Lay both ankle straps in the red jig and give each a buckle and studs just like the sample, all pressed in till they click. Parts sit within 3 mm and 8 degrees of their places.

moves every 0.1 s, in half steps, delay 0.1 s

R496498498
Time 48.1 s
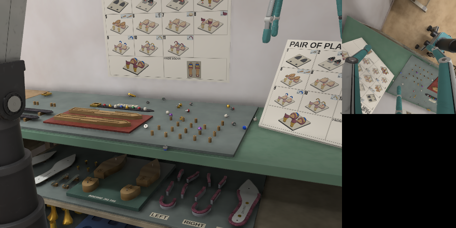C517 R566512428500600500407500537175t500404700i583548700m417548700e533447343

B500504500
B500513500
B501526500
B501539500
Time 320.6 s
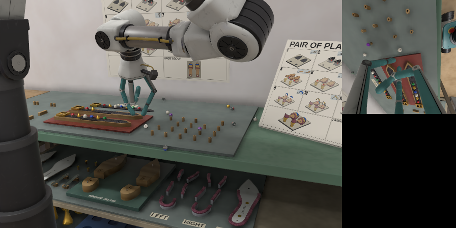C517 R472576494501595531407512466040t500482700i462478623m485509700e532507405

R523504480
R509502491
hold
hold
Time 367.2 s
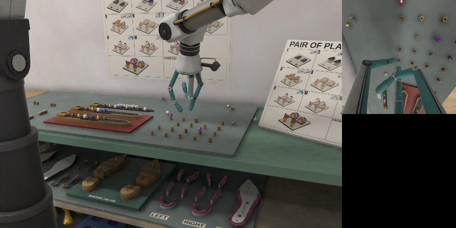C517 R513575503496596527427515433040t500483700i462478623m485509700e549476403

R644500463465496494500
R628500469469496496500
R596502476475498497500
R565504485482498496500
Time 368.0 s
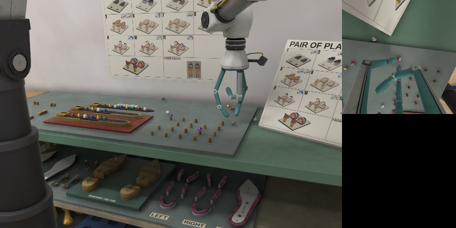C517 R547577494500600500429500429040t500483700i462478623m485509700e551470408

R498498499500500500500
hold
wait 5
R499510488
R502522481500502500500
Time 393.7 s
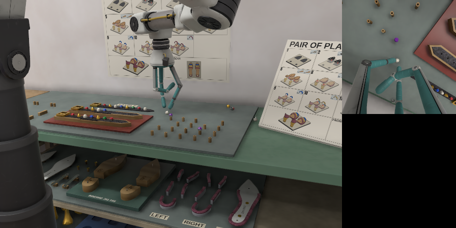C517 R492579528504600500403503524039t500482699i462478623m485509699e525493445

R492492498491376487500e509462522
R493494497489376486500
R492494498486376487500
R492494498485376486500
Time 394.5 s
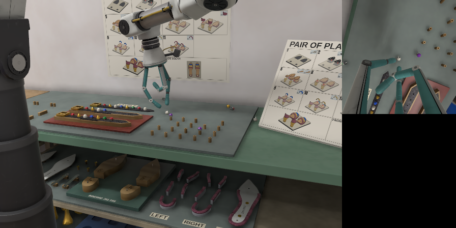C517 R491577528518598502459509409039t500483699i462478623m485509699e526483452

R492500498474378485500
R494500499472382484500
R494504499473398487500e492466525
R494504499478418490500
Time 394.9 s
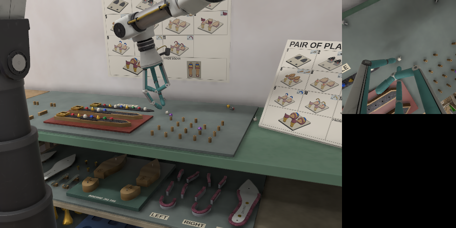C517 R490577528525597503525497403039t500483699i462478623m485509699e525478457

R496504498486448493500
R496502498493472497500
hold
hold
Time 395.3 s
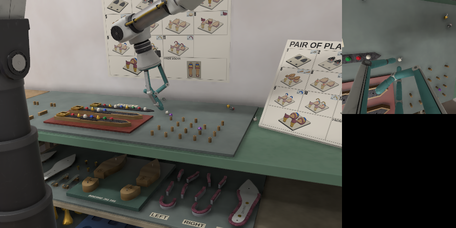C517 R490578528528596503557486419039t500483699i462478623m485509699e523475460

hold
hold
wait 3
R495506497504498473500
R493514497507494445500
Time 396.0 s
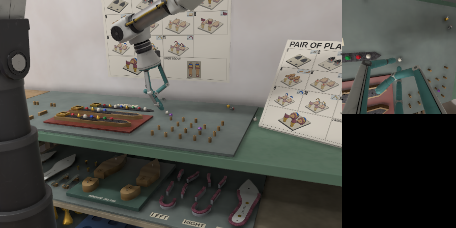C517 R490578528529596504558486420039t500483699i462478623m485509699e523474460

R488520497511490423500
R489520499513490418500
R497518501510492438500
R504518500
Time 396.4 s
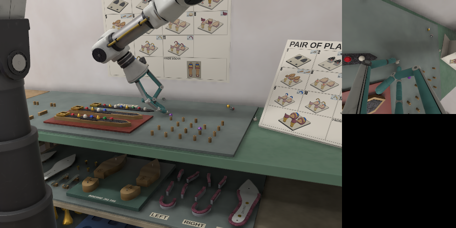C517 R492581528562578510553468421039t500483699i462478623m485509699e511480468

R511512501503498486500
R509512500
hold
R500502500
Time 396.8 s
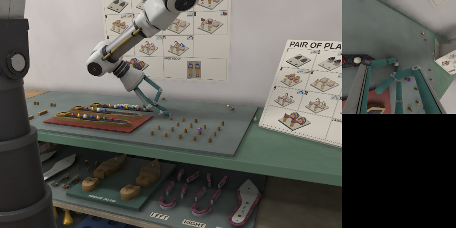C517 R494583529569571513551464422039t500483699i462478623m485509699e504483470

Rt500499500
hold
Rt500497501
hold
Rt500502501m502499501
Rt500502501
Rm502498501
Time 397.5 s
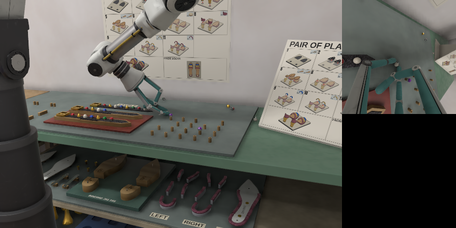C517 R494583529569571513551465422038t500484700i462478623m486509700e504484470

Rt500502501m504498500
Rt500502500m504498499
Rt500503500m503498499
Rt500505499m502498499
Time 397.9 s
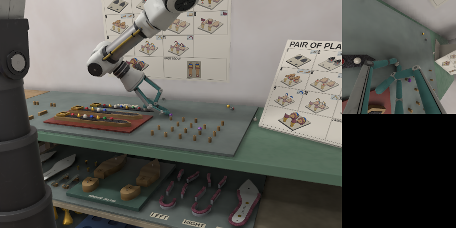C517 R494583529569571513551465422034t500486700i462478623m490507700e504484470

Rt500506499m502497499
Rt500505498m503496498
Rm503494498
hold
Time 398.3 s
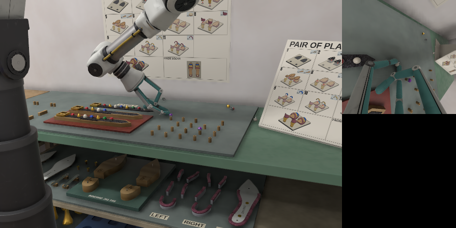C517 R494583529569571513551464422032t500489700i462478623m489507700e504484470

Rt500503499
hold
hold
R498490499
R496480498
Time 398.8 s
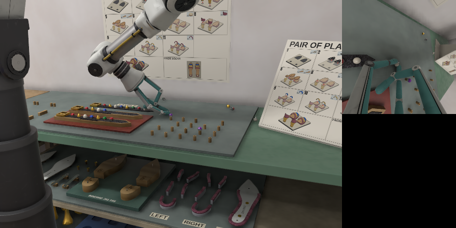C517 R494583529569571513551464422033t500489700i462478623m489507700e504484470

R494466495504500502500
R488456488510504507500
R476450471529514527500
R463446453551524551500
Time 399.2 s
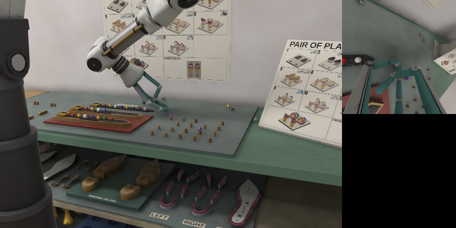C517 R493578528568572514551468420033t500489700i462478623m489507700e507482470

R449452435566536574500
R443460426573542589500
R438472421569548596500
R435482419563548599500
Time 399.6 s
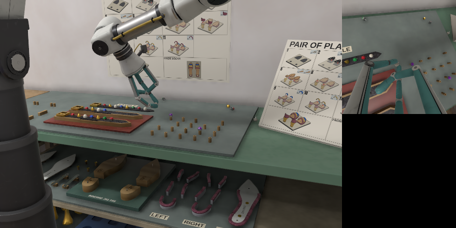C517 R484573519540586532538516409033t500489700i462478623m489507700e526481454

R432492420557548603500
R432498420550548607500
R435506424542544607500
R436514427534540608500
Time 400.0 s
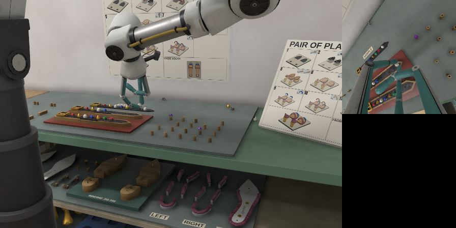C517 R471572508501585553491553416033t500489700i462478623m489507700e540487423

R438524430528532603500
R441534434523526594500e482536340
R453542442513516569500e472538380
R464544456
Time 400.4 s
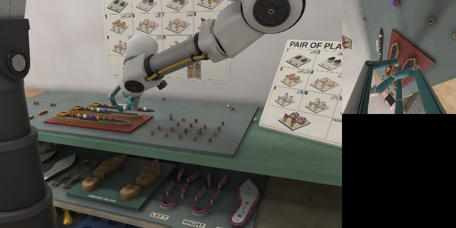C517 R460574499470566568447548430033t500489700i462478623m489507700e542493394

R478532476
R486518491
hold
hold
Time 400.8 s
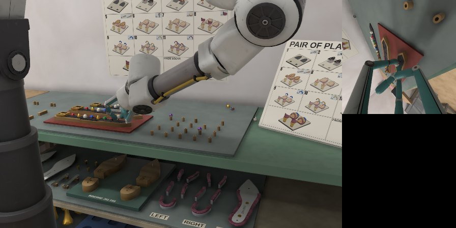C517 R456579495463562569441542431033t500489700i462478623m489507700e539497385

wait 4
R499498502
hold
hold
hold
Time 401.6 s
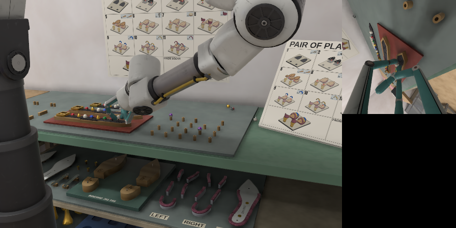C517 R456579495463562569441542431033t500489700i462478623m489507700e538498385

hold
R498496499
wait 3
R496500498500502500500
R496500498499502502500
R496502498
